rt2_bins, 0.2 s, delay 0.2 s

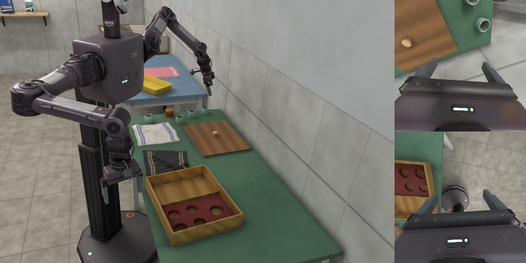R 416 -420 277, 0 0 -100, -50 -86 0, 110. L 208 727 252, 16 29 -94, -38 90 21, 110. Base. Camera 1032 -1114 1027, -39 79 -48, 89 46 5

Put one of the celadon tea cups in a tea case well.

0 128 128 128 128 128 128 0 117 150 134 133 115 153 0 128 128 128
